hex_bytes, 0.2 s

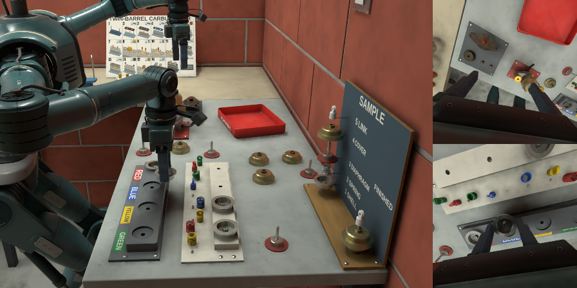R -116 438 831, 1 100 1, 4 1 -100, 49. L -119 299 1333, 0 100 0, 30 0 -96, 110. Base. Camera 504, 0 41 91, 100 0 0

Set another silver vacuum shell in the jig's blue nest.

7CC804800800800800A49800800800800800800000800800800
